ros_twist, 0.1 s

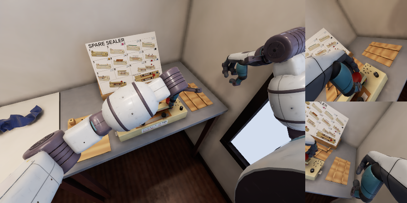R 469 -557 1081, 1 -1 -100, 97 -25 1, 10, tips 24 37 133, 26 80 136, 9 55 92. L 562 -316 955, 1 0 -100, -91 42 -1, 34, tips 21 -31 152, 33 -84 154, 9 -86 153. Base. Head -24 48. Camera 150 -30 1498, 61 -27 -75, -41 -91 0

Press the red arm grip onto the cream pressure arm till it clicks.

right_twist: {linear: {x: 0.000, y: 0.000, z: 0.000}, angular: {x: 0.00, y: 0.00, z: 0.00}}
right_gripper: {position: 0.010}
right_thumb: {thumb_x: 0.000, thumb_y: 0.000, thumb_z: 0.000}
right_index: {index_x: 0.000, index_y: 0.000, index_z: 0.000}
right_middle: {middle_x: 0.000, middle_y: 0.000, middle_z: 0.000}
left_twist: {linear: {x: -0.004, y: 0.001, z: -0.018}, angular: {x: 0.00, y: 0.00, z: 0.00}}
left_gripper: {position: 0.019}
left_thumb: {thumb_x: 0.000, thumb_y: 0.000, thumb_z: 0.000}
left_index: {index_x: 0.000, index_y: 0.000, index_z: 0.000}
left_middle: {middle_x: 0.000, middle_y: 0.000, middle_z: 0.000}
cmd_vel: {linear: {x: 0.000, y: 0.000}, angular: {z: 0.00}}
head: {pan: 0.00, tilt: 0.00}
